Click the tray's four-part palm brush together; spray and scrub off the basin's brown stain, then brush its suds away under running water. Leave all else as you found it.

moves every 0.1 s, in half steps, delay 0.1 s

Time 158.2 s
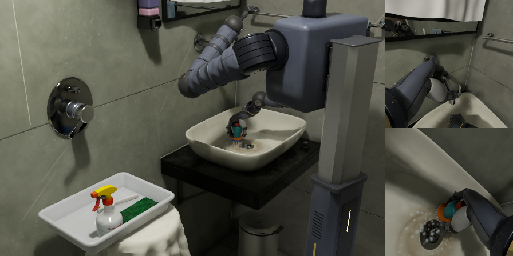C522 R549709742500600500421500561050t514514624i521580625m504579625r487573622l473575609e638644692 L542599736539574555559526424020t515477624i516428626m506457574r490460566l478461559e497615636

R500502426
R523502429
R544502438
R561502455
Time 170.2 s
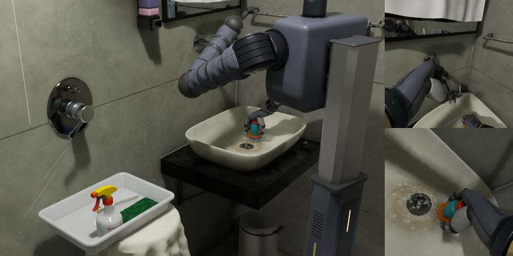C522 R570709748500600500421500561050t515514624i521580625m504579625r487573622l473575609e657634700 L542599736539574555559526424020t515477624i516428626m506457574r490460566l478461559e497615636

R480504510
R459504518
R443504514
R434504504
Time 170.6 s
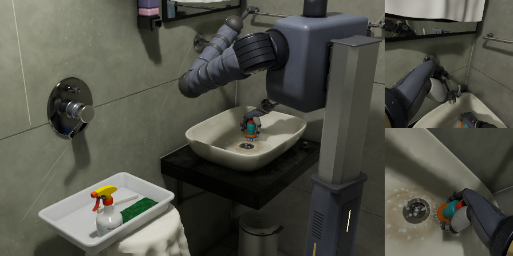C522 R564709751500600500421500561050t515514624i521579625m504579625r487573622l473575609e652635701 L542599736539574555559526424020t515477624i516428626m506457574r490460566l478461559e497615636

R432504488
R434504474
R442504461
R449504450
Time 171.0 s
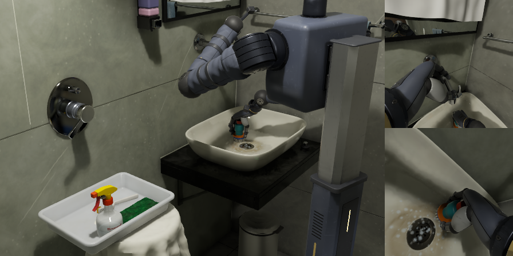C522 R550709747500600500421500561050t514514624i521579625m504579625r487573622l473575609e640638700 L542599736539574555559526424020t515477624i516428626m506457574r490460566l478461559e497615636

R460504442
R470504435
R487504431e508520474
R499504427e520520473
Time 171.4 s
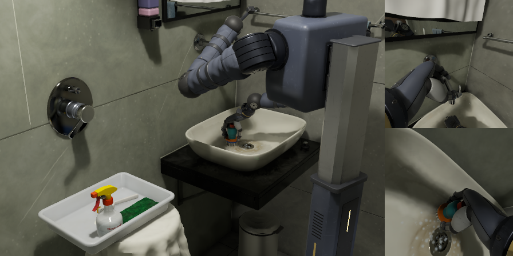C522 R542709735500600500421500561050t514514624i521579625m504579625r487573622l473575609e635642695 L542599736539574555559526424020t515477624i516428626m506457574r490460566l478461559e497615636

R515504429e532518469
R529504434e541516468
R545504443e552510472
R556506452e561504478
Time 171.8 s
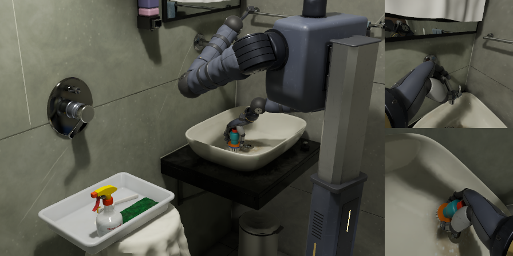C522 R545709721500600500421500561050t514514624i521579625m504579625r487573622l473575609e641645689 L542599736539574555559526424020t515477624i516428626m506457574r490460566l478461559e497615636

R565504467
R571504483
R574504500
R574504513
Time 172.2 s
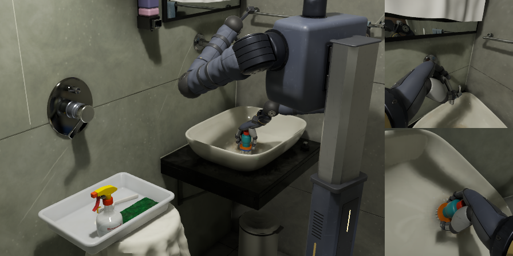C522 R559709715499600500421499561050t515515624i521580625m504579625r487573622l473575609e654645686 L542599736539574555559526424020t515477624i516428626m506457574r490460566l478461559e497615636

R569504527
R563504538
R555504552
R546504560
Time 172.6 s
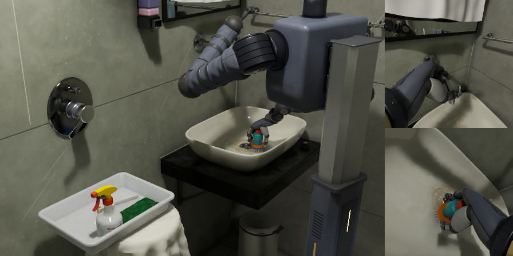C522 R572709721500600500421500561050t515515624i521580625m504579625r487573622l473575609e666639688 L542599736539574555559526424020t515477624i516428626m506457574r490460566l478461559e497615636

R532504568
R519504570
R503504572
R490504571
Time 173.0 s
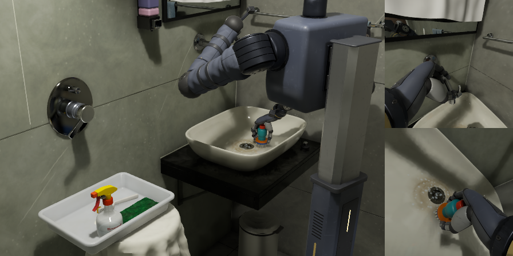C522 R577709735500600500421500561050t515515624i521580625m504579625r487573622l473575609e668634694 L542599736539574555559526424020t515477624i516428626m506457574r490460566l478461559e497615636

R474504566
R462504557
R447504543
R438504530
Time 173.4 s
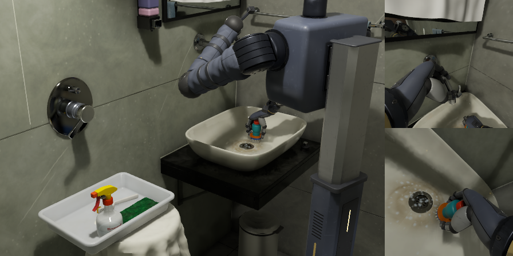C522 R570709748500600500421500561050t515514625i521580625m504579625r487573622l473575609e659633700 L542599736539574555559526424020t515477624i516428626m506457574r490460566l478461559e497615636

R433504517
R431504501e438508506
R432504485
R437504472
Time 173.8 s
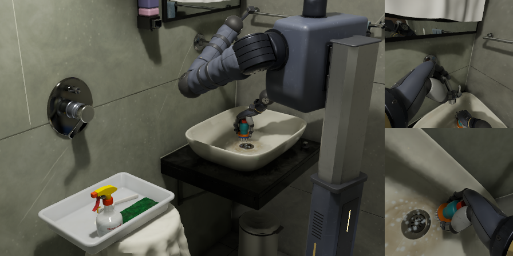C522 R556709751500600500421500561050t514514624i521580625m504579625r487573622l473575609e645635703 L542599736539574555559526424020t515477624i516428626m506457574r490460566l478461559e497615636

R444504457
R452504448
R462504438
R473504433
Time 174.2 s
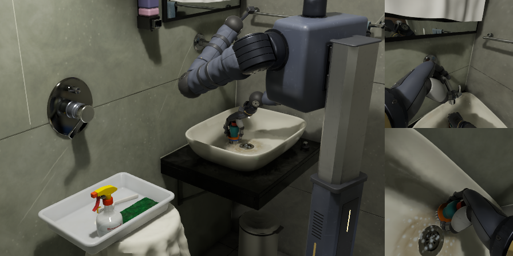C522 R544709741500600500421500561050t514515624i521580625m504579625r487573622l473575609e636638700 L542599736539574555559526424020t515477624i516428626m506457574r490460566l478461559e497615636

R488504429
R503504429
R519504431
R535506435
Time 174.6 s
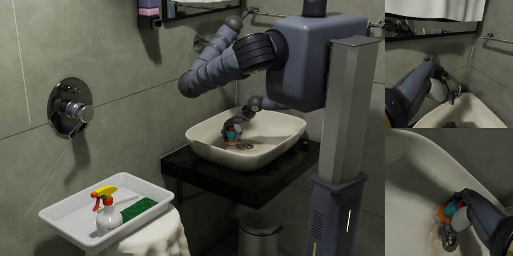C522 R542709727500600500421500561050t514515624i521580625m504579625r487573622l473575609e637643694 L542599736539574555559526424020t515477624i516428626m506457574r490460566l478461559e497615636

R549504445e556506479
R559504455e563500484
R568506471e567494486
R571506485e567486491
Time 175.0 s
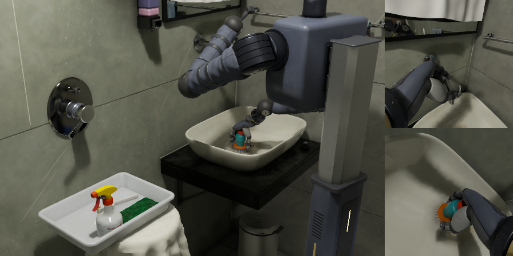C522 R552709716499600500421499561050t514515624i521580625m504579625r487573622l473575609e648645689 L542599736539574555559526424020t515477624i516428626m506457574r490460566l478461559e497615636

R576506502e566478499
R573504516e562474507
R570504531e554470513
R562504541e545468517
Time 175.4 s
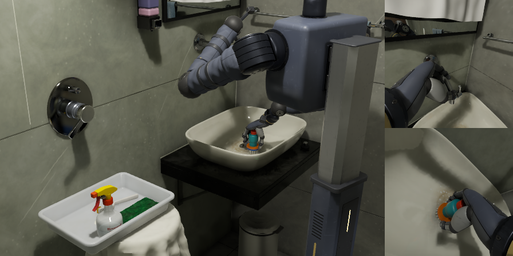C522 R565709717500600500421500561050t515515625i521580625m504580625r487573622l473575609e662641689 L542599736539574555559526424020t515477624i516428626m506457574r490460566l478461559e497615636

R553504553e531468522
R542504561e519470526
R528504569
R517504571t500523495m502490497
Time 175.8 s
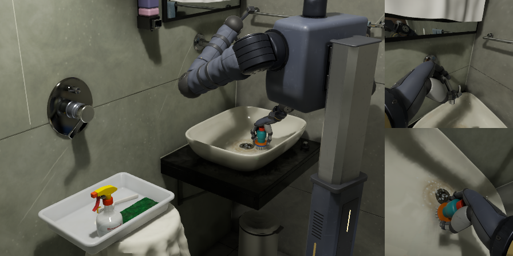C522 R576709729500600500421500561050t516515625i521580625m504580625r487573622l473575609e668634693 L542599736539574555559526424020t515477624i516428626m506457574r490460566l478461559e497615636

R500504572
R487504571
R475502560
R471502546
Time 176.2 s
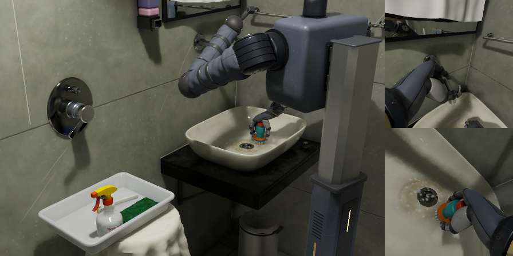C522 R575709743500600500421500561050t515514624i521579625m505579625r487573622l473575609e664631700 L542599736539574555559526424020t515477624i516428626m506457574r490460566l478461559e497615636

R480502527
hold
hold
hold
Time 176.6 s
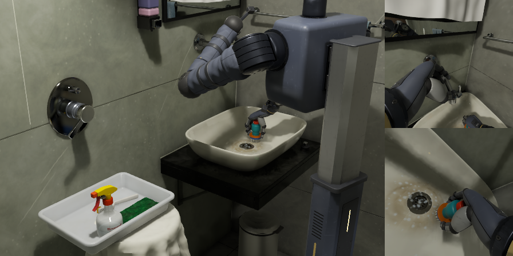C522 R571709748500600500421500561050t514514624i521579625m505579625r487573622l473575609e658631703 L542599736539574555559526424020t515477624i516428626m506457574r490460566l478461559e497615636

R481504511
R460504519
R443504517t502525495m500491498
R436504507
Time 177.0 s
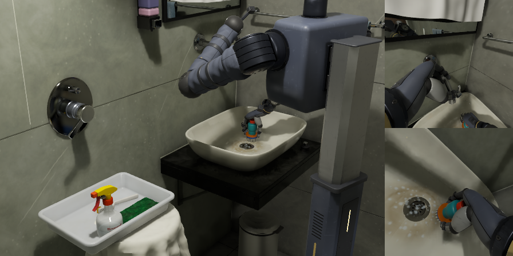C522 R567709750500600500421500561050t514514624i521579625m505579625r487573622l473575609e654632704 L543599736539574555559526424020t515477624i516428626m506457574r490460566l478461559e497615636

R435504493
R437504482t504525495
R442502468
R447504457
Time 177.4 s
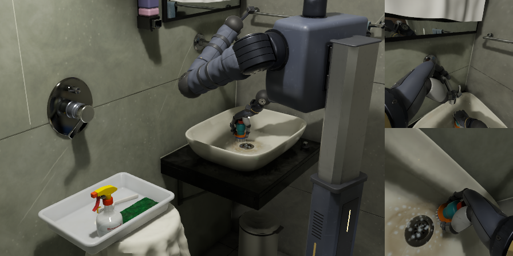C522 R553709749500600500421500561050t513514624i521579625m505579625r487573622l473575609e642635704 L542599736539574555559526424020t515477624i516428626m506457574r490460566l478461559e497615636

R457504447
R465504439e489518481
R480504435e499518478
R492504431e510520473
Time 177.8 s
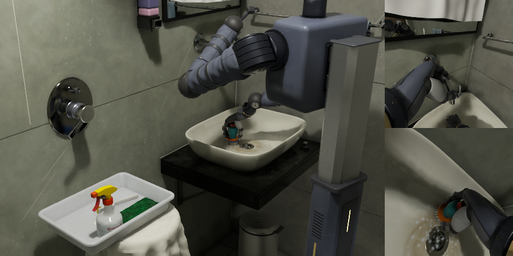C522 R543709737500600500421500561050t515514624i521579625m505579625r487573622l473575609e636638700 L542599736539574555559526424020t515477624i516428626m506457574r490460566l478461559e497615636

R507504431e523520471
R521504433e534518472
R535504440e546512474
R547504449e554506478
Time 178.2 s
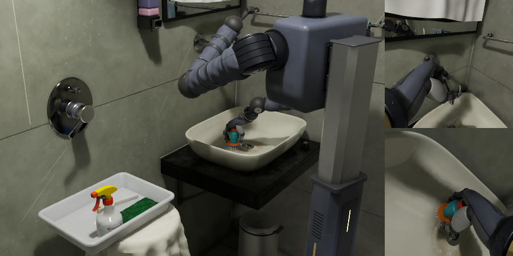C522 R545709723500600500421500561050t515515624i521580625m505579625r487573622l473575609e641642694 L542599736539574555559526424020t515477624i516428626m506457574r490460566l478461559e497615636

R558504460
R566504475
R570504491
R572506504
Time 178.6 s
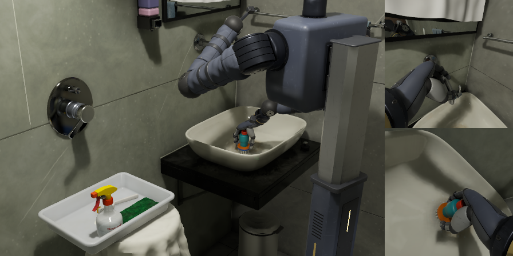C522 R555709716499600500421499561050t516515624i521580625m505580625r487573622l473575609e653642691 L542599736539574555559526424020t515477624i516428626m506457574r490460566l478461559e497615636

R570504518
R564504530
R556504543
R549504553
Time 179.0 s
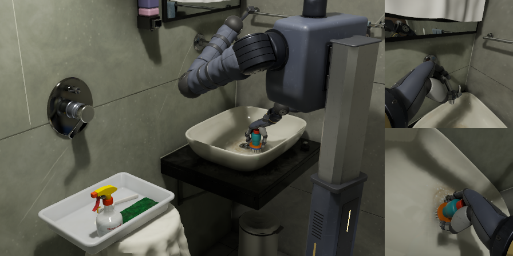C522 R570709721499600500421500561050t516515624i521580625m505580625r487573622l473575609e664637692 L542599736539574555559526424020t515477624i516428626m506457574r490460566l478461559e497615636

R538504562
R524504567
R511504569
R498504568t500524496
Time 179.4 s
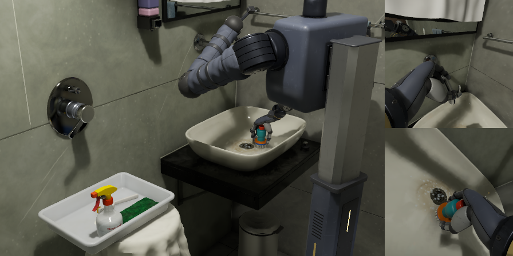C522 R576709734500600500421500561050t517515624i521580625m505579625r487573622l473575609e667632697 L542599736539574555559526424020t515477624i516428626m506457574r490460566l478461559e497615636

R483504565
R468502558e452494530
R454504549
R445504537
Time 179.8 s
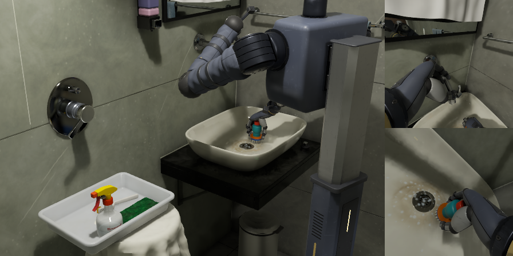C522 R571709746500600500421500561050t515514624i521579625m505579625r487573622l473575609e660630703 L542599736539574555559526424020t515477624i516428626m506457574r490460566l478461559e497615636

R438502520
R435504505
R434504491
R436504477
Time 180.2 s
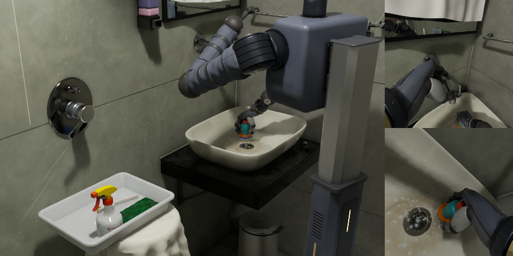C522 R557709750500600500421500561050t514514624i521579625m505579625r487573622l473575609e647632705 L542599736539574555559526424020t515477624i516428626m506457574r490460566l478461559e497615636

R444504464
R451504454
R460504442
R471504437
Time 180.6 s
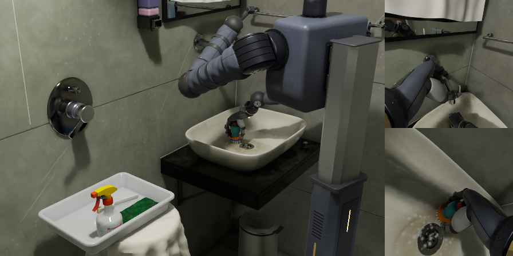C522 R546709742500600500421500561050t513514624i521579625m505579625r487573622l473575609e638636703 L542599736539574555559526424020t515477624i516428626m506457574r490460566l478461559e497615636

R485504432
R498504430t505525495e516518478
R515504432
R528504437
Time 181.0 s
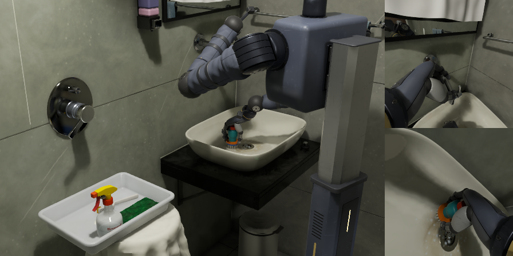C522 R543709728500600500421500561050t515514624i521579625m505579625r487573622l473575609e638640698 L542599736539574555559526424020t515477624i516428626m506457574r490460566l478461559e497615636

R542504445
R554504456
R564504468t501524496m500491499
R569504482
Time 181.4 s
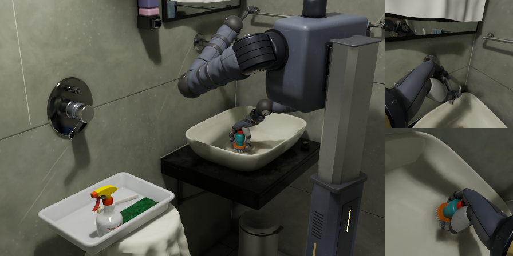C522 R552709717500600500421500561050t517515624i521580625m505579625r487573622l473575609e648642693 L542599736539574555559526424020t515477624i516428626m506457574r490460566l478461559e497615636

R570504498
R571504513
R566504529
R560504538e543466518
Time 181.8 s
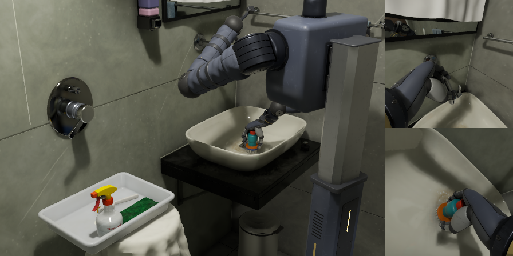C522 R566709718500600500421500561050t517515624i521580625m504580625r487573622l473575609e661638692 L542599736539574555559526424020t515477624i516428626m506457574r490460566l478461559e497615636

R551504550t499524496i499484498
R541504557
R530504565
R517504567
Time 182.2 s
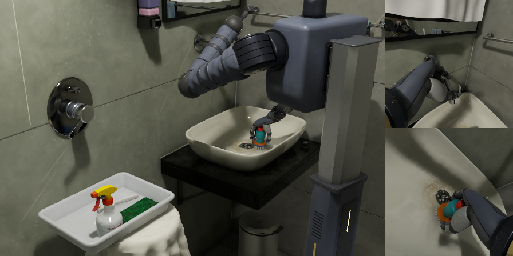C522 R575709729500600500421500561050t516515625i521580625m504579625r487573622l473575609e667632697 L542599736539574555559526424020t515477624i516428626m506457574r490460566l478461559e497615636

R502504570
R489504567
R477504556
R473504544
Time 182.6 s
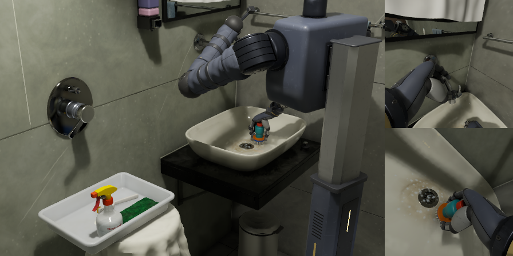C522 R574709743500600500421500561050t515514625i521579625m504579625r487573622l473575609e663629702 L542599736539574555559526424020t515477624i516428626m506457574r490460566l478461559e497615636

R482504526
hold
R501504502
hold
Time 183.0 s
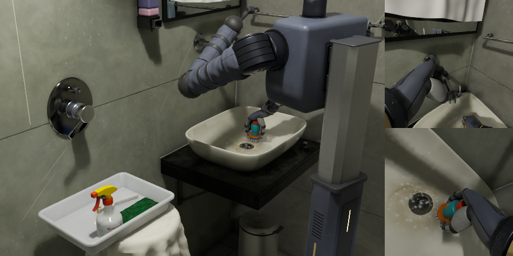C522 R570709747500600500421500561050t514514625i521579625m504579625r487573622l473575609e658629705 L542599736539574555559526424020t515477624i516428626m506457574r490460566l478461559e497615636

R498504501
R481504511
R458504521t503525495i499486498
R441504518
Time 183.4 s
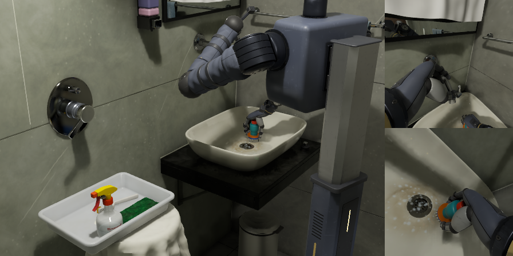C522 R568709749500600500421500561050t514514625i521579625m504579625r487573622l473575609e656629705 L542599736539574555559526424020t515477624i516428626m506457574r490460566l478461559e497615636

R433504507
R431504491
R434504477e446514494
R440504462e456516490
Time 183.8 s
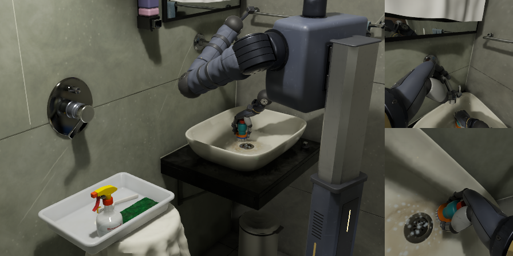C522 R555709750500600500421500561050t514514624i521579625m504579625r487573622l473575609e644632706 L542599736539574555559526424020t515477624i516428626m506457574r490460566l478461559e497615636

R446504450e467520485
R454506437
R464510427t506525495i499488498r500497499
R481506427
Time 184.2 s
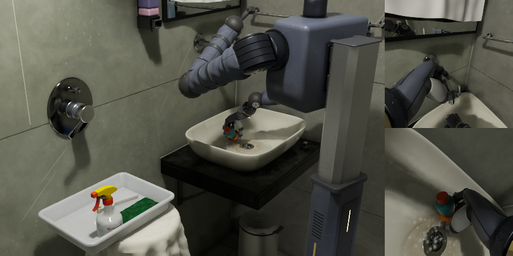C522 R543709739500600501421500561048t514515624i520579625m505577625r487574622l473575609e636635704 L542599736539574555559526424020t515477624i516428626m506457574r490460566l478461559e497615636

R497506425
R516506427
R531506430
R545506440t501523496i501486498
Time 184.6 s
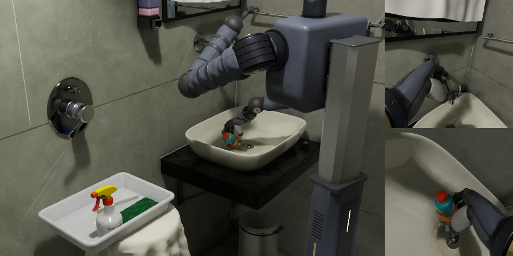C522 R543709723500600501421499561048t516516624i519579625m505577625r487573621l473575609e639640698 L542599736539574555559526424020t515477624i516428626m506457574r490460566l478461559e497615636

R556506452
R567506466e565492490
R573506481t500523496e566484496
R576508499e566478499
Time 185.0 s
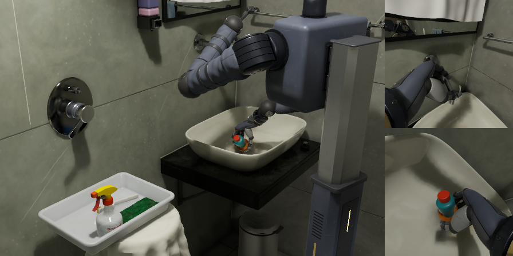C522 R553709715499600501421499561048t516516624i520579625m505577625r487573621l473575609e651641694 L542599736539574555559526424020t515477624i516428626m506457574r490460566l478461559e497615636

R577508513e564474503
R572506527e556468509
R565504539t499523495m500492498r500499500e545466514
R555504552e533466518
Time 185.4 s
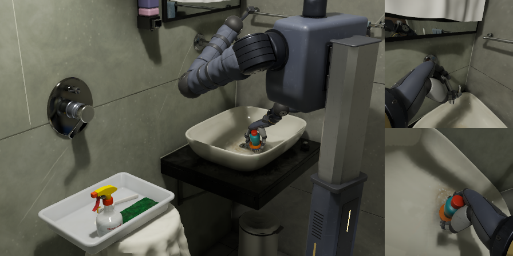C522 R569709718499600500421499561048t516516624i521579625m505578625r487571621l473575609e664635695 L542599736539574555559526424020t515477624i516428626m506457574r490460566l478461559e497615636

R546504560e523468521
R532504568e508472524
R520504572
R504502574
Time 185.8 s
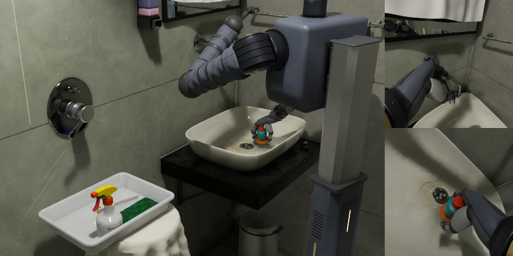C522 R577709731499600500421500561048t515516624i521578625m504578625r487572621l473575609e668629699 L542599736539574555559526424020t515477624i516428626m506457574r490460566l478461559e497615636

R490502571
R473502564
R461502558
R447504546
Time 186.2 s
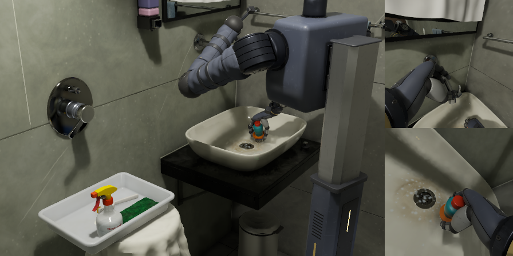C522 R574709744500600500421500561048t514516624i521578625m504578625r487572621l473575609e662626705 L542599736539574555559526424020t515477624i516428626m506457574r490460566l478461559e497615636

R438502533
R432502515
R428504500
R429504485
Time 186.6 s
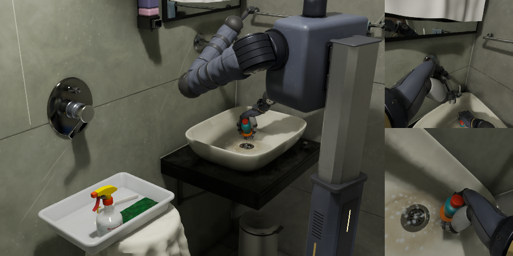C522 R559709751500600500421500561047t514516624i521578625m504578625r487572621l473575609e648628708 L542599736539574555559526424020t515477624i516428626m506457574r490460566l478461559e497615636

R434504471
R442504458e462518488
R451504447e472518486
R462504438e483522480
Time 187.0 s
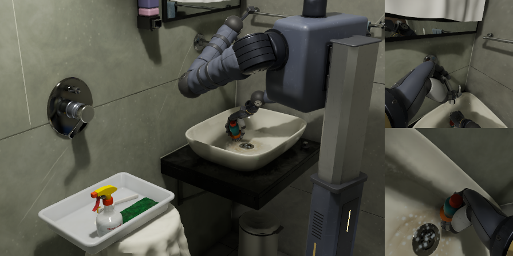C522 R546709744500600500421500561047t513516624i521578625m504578625r487572621l473575609e638632707 L542599736539574555559526424020t515477624i516428626m506457574r490460566l478461559e497615636

R473504433t503523495m500491497r501498500e495524476
R487506428e507524475
R502506424e518522474
R519506427
